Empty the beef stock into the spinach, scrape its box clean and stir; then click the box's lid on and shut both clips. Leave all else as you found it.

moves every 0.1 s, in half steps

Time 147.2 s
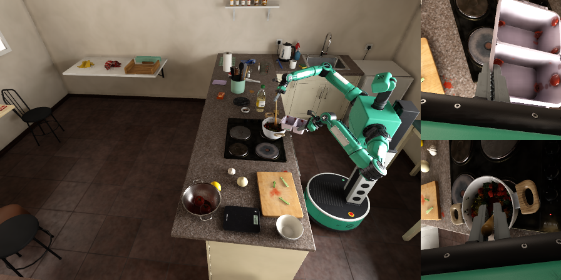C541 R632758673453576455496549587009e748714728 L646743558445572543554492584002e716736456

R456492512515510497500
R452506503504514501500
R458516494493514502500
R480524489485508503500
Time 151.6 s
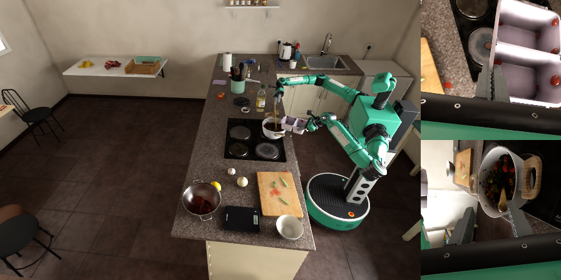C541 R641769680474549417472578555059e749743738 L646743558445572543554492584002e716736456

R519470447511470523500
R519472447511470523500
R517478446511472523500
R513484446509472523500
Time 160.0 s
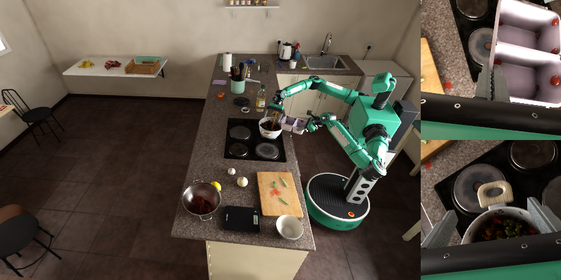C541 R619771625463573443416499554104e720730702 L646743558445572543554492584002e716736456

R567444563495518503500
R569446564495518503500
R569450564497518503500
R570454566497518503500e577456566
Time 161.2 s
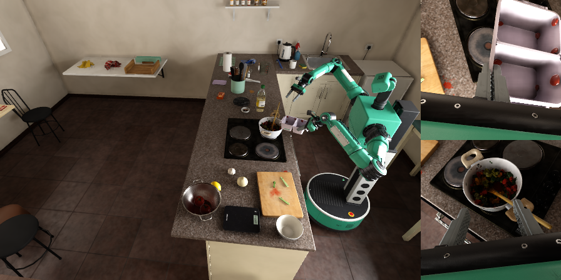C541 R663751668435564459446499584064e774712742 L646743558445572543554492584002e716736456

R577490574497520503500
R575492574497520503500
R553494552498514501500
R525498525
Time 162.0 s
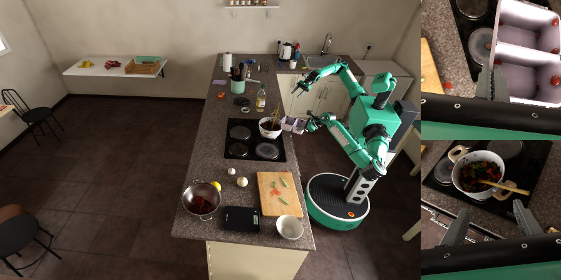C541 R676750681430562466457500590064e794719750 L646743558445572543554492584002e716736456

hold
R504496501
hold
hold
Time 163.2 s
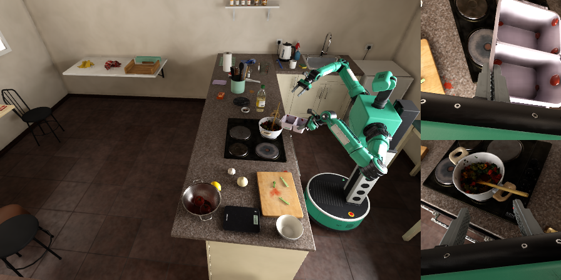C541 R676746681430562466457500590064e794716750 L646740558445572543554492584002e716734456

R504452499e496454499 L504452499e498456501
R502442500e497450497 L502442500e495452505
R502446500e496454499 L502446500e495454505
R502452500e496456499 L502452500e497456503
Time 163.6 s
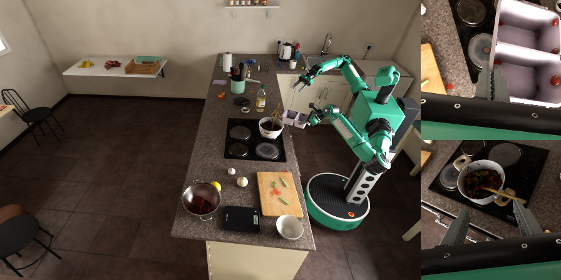C541 R676735681430563466457500590064e794706750 L646729558445572543554492584002e716724457

R502458500e496458499 L502458500e498458501
R502458499e496460499 L504458499e498460501
R502460499e496460499 L504460499e498460501
R502460500e496460499 L502458499e498460501
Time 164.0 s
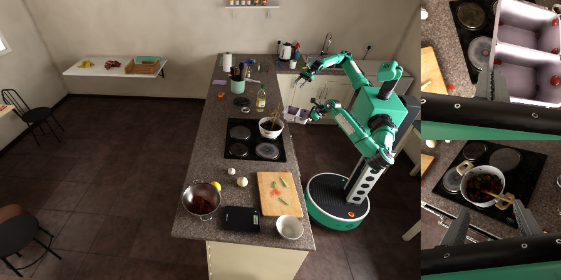C541 R676727681430562466457500590064e794698750 L646721558445572543554492584002e716716457

R504458501e496460499 L502456500e497460503
R504458501e498460500 L502458500e498460501
R502460499e496460499 L504460501e498460501
R502460499e496460499 L504460499e498462501
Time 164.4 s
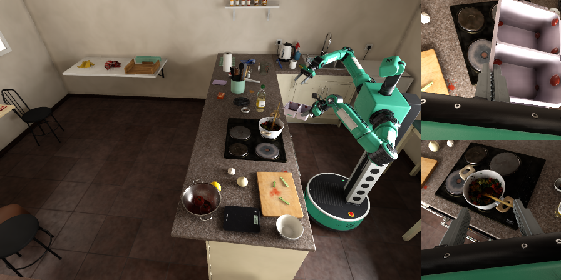C541 R676719681430562466457500590064e794689750 L646712558445572543554492584002e716707457

R502464499e496462501 L502462499e498462501
R504474501e496464501 L502472499e500466500
R504488501
hold
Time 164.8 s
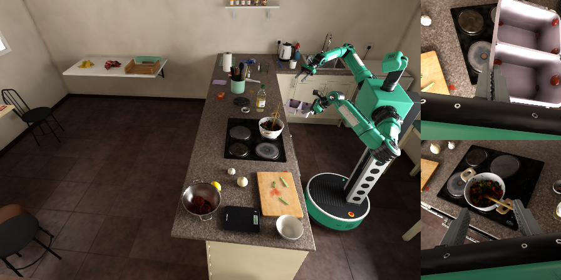C541 R676714681430562466457500590064e794683750 L646709558445572543554492584002e716701456

L502498500502498500500
L502494500
R502496499
hold
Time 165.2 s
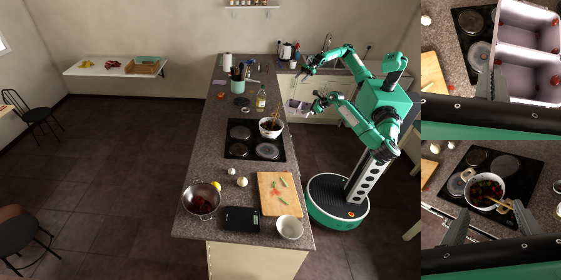C541 R676714681430562466457500590064e794683750 L646708558445572543554491584002e716701456

hold
B499504500
B498509499
B498515498
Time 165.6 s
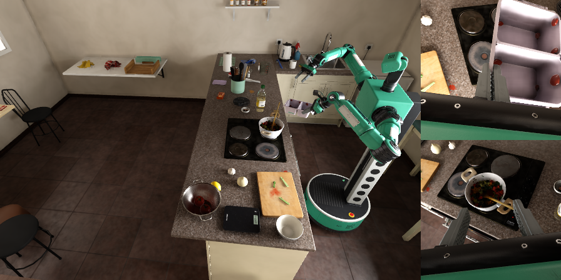C541 R676715680430562466457500590064e794683748 L646708557445572543554492584002e716701455

B497520497
B496527497
B495532496
B494537496
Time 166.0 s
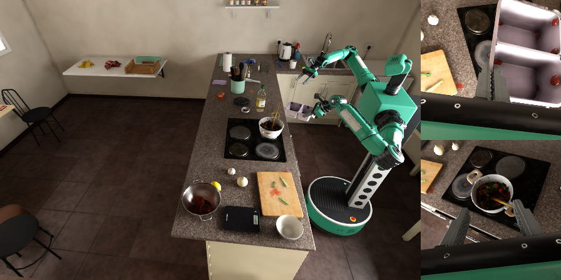C541 R676714671429562467458500591064e794683738 L644708548445572543554491583002e713701445

B493542495
B492547494
B492551493
B491556493
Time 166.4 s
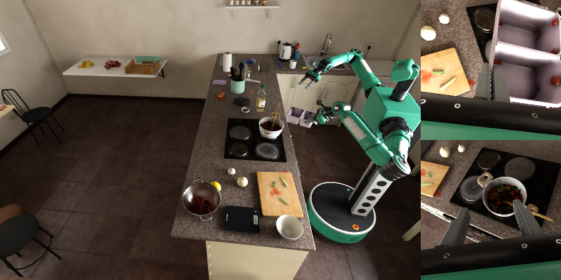C541 R675714654429562468459500591064e795683719 L642708532446572544556491583002e709701428

B491560493
B490563493
B489565492
B489570492
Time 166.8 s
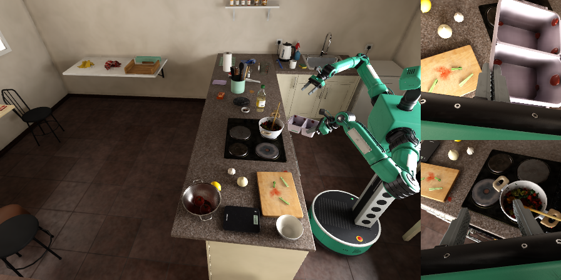C541 R674714627428562470461500592064e795683693 L637708506447572545558491581002e703701404

B489572491
B488574491
B488574491
B488576491
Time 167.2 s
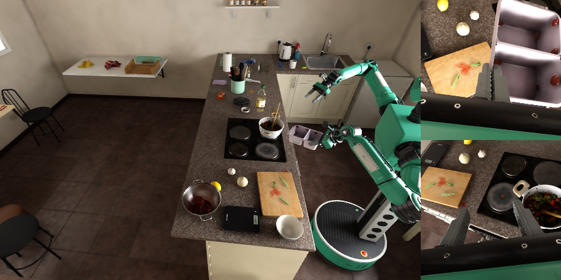C541 R671714600427562472464500593064e794683663 L632708479448572547560491580002e695701376

B488577491
B488577491
B488576491
B488575491
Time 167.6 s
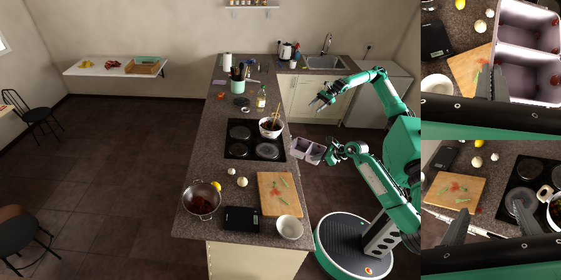C541 R668714571427563474466500594064e793683631 L625708451449572548562491578002e686701347

B488575491
B489573491
B489571491
B489568491
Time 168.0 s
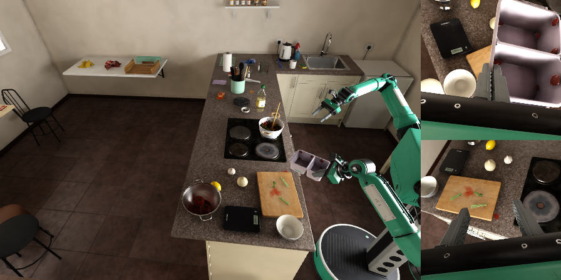C541 R664714544426563476469500595064e791683601 L618708426451572550564491576002e676701319

B490566492
B491561493
B491558493
B491555493
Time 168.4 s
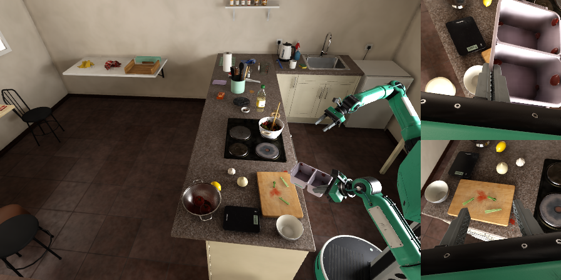C541 R660714521425563477471500596064e788683575 L612708404452572551566491575002e667701296

B492550494
B492546495
B493540495
B494535495
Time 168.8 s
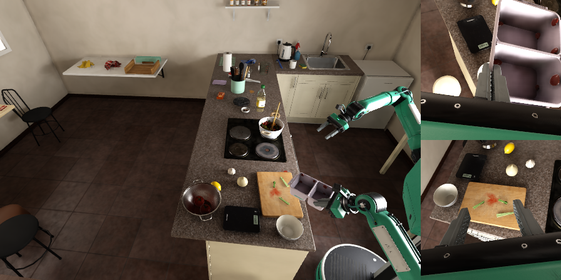C541 R658714505425563479472500596064e786683555 L607708388453571552567491574002e661701279

B495530496
B496525497
B497519498
B498514499
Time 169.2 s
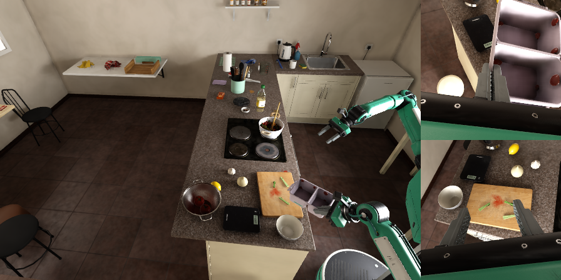C541 R656714496425563479473500596064e784683545 L605708380453572552567491573002e656701269

B499508499
B500504499
B500506497
B501514494
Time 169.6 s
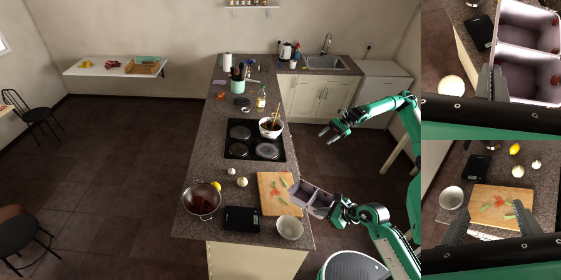C541 R656715496425562479474500596064e784683542 L604708380453572552568492573002e655701267

B502524491
R498496489502502500500 B503533488
B503540485
B504547482
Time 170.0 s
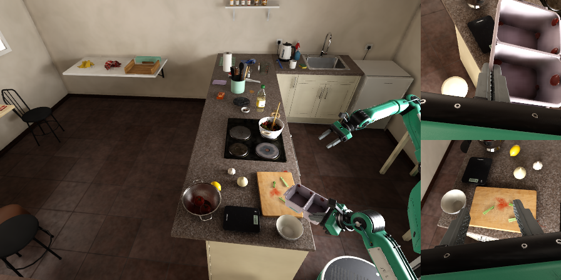C541 R653714486424562483478499598064e783682530 L596708373455572554571491570002e645701259

B505554479
B506559477
B506564475
B507569474
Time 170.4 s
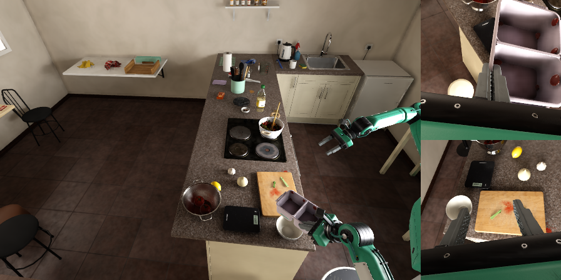C541 R648714475423562488484500599064e780683508 L585708365458572556575492566002e625701247

B507572472
B507573472
B507574471
B507573472
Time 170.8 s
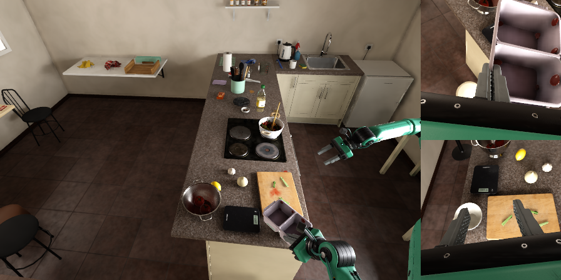C541 R639714456422562495493499600064e774683481 L566708352464572560580491559002e598701234

B507572472
B507569474
B506567475
B506562476
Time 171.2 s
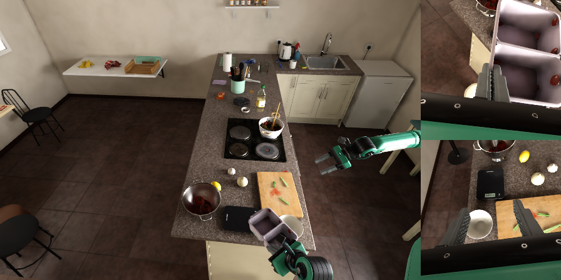C541 R630714443422562500500499600064e767683456 L551708344468572562584491553002e572701222

B505557478
B505550481
B504543483
B503536486
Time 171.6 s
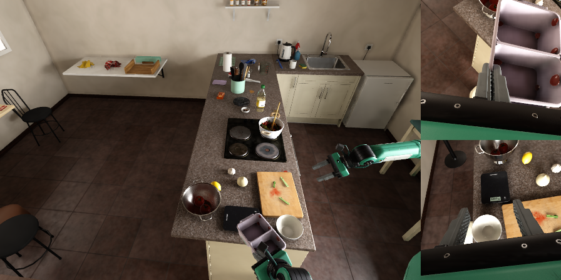C541 R622714431422562505506499600064e760683437 L537708338472572564587491548002e552701216

B502527490
B501519493
B501510496
hold
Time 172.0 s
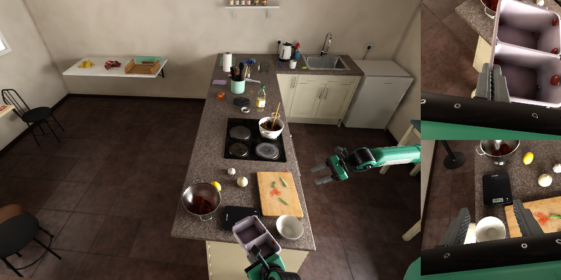C541 R620714428422562507508499600064e757683429 L532708336473571565588491546002e544701213

hold
R504500501
hold
hold
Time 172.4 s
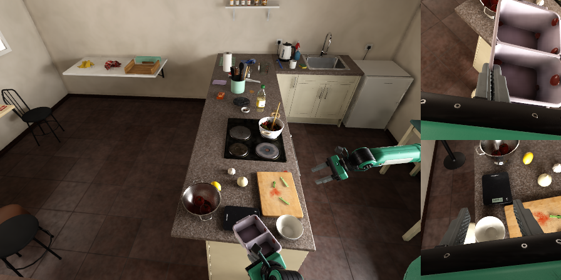C541 R620714429422562506508500600064e757683430 L533708336473572564588491546002e544701213

hold
hold
hold
hold
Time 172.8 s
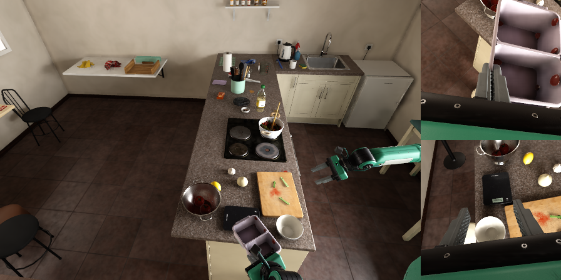C541 R620714428422562506508500600064e757683430 L533708336473572564588491546002e544701213

hold
hold
B501501500
B502502499
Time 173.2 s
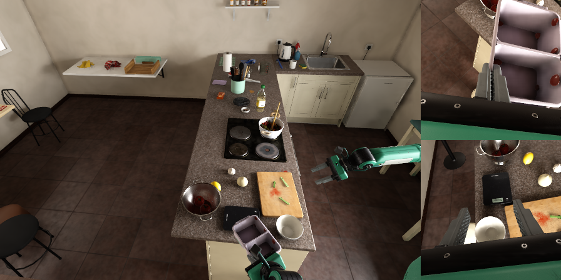C541 R620714428422562506508500600064e756683430 L533708336473572564588491546002e543701213

B503503499
B503503499
B504504499
B505505499
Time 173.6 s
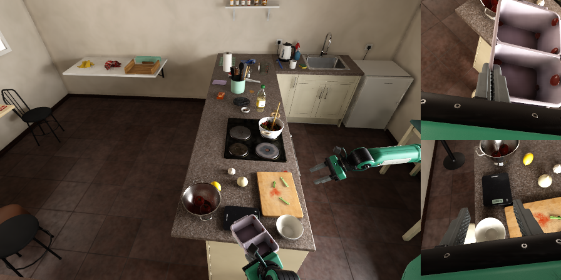C541 R618714429422562507508500600064e755683429 L531708337473572565588491546002e541701213

B505506499
B506506499
B506506498
B507507498
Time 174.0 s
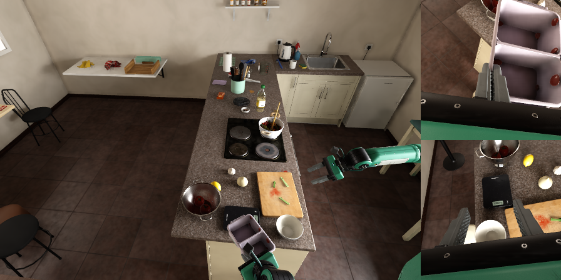C541 R615714429422562507509500600064e752683429 L527708337474572565588491546002e538701214

B507508498
B508508499
B508508498
B508508498
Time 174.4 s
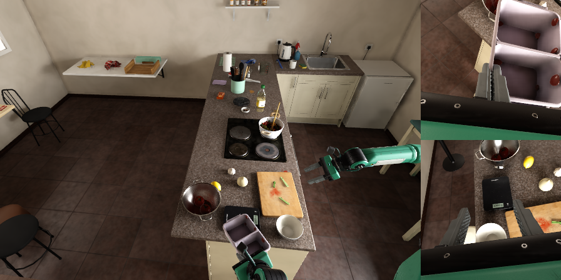C541 R611714429422562507509500600064e748683429 L523708338474572565589491545002e533701215

B508508498
B507507498
B507507498
B507507498
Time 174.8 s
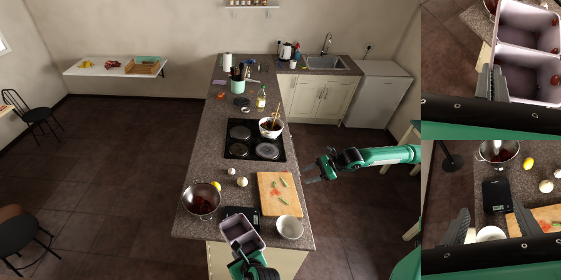C541 R608714429422562508510500600064e745683428 L519708339474572565589491545002e528701215

B507507499
B507507499
B506506499
B505506498
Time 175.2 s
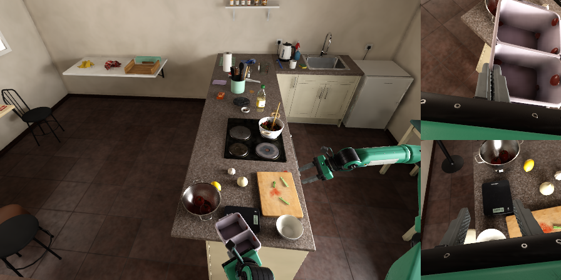C541 R604714430422562508510500599064e741683428 L515708339475572565589491545002e524701216

B504505499
B504504499
B504503499
hold
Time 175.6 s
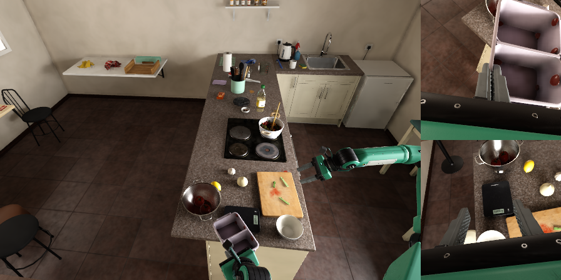C541 R603714430422562508510499599064e739683428 L513708340475572565589491544002e521701216

B502502500
hold
hold
hold
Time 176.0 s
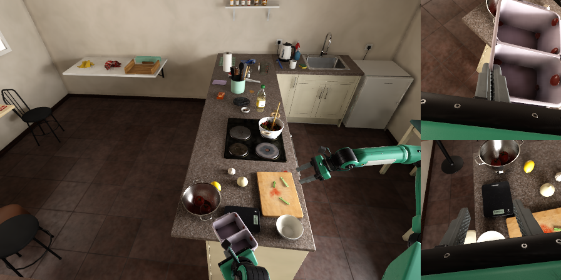C541 R602714430422562508510500599064e739683428 L513708340475572565589491544002e520701216

hold
hold
hold
hold
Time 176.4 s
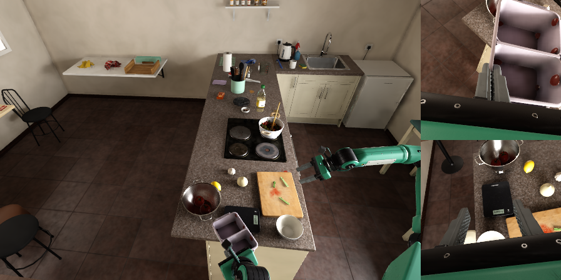C541 R602714430422562508510500599064e739683428 L513708340475572565589491544002e520701217

hold
hold
hold
hold
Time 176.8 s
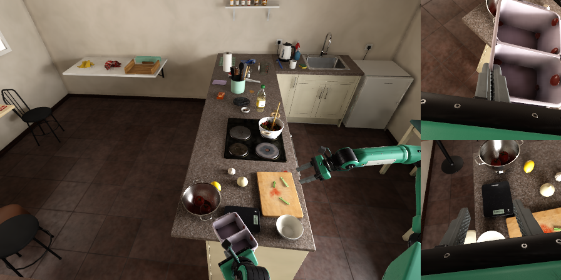C541 R602714430422562508510500599064e739683428 L513708340475572565589491544002e520701217

hold
hold
hold
hold
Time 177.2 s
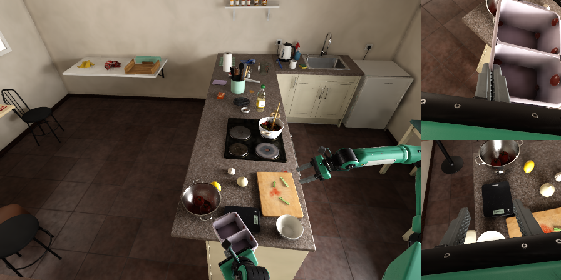C541 R602714430422562508510500599064e739683428 L513708340475572565589491544002e520701217

hold
hold
hold
hold
